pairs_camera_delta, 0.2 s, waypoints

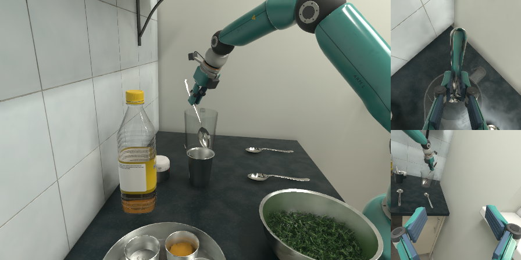R 750 -188 734, -90 -11 42, 39 -62 68, 96. L -3 -109 887, -36 65 67, 78 -18 60, 13. Camera 1213, 3 -94 -33

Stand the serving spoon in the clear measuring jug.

R: position x=+0 y=+0 z=-1 | L: position x=+0 y=+8 z=+3 rotation rx=-0.1 ry=+0.1 rz=-0.2 grip=-13
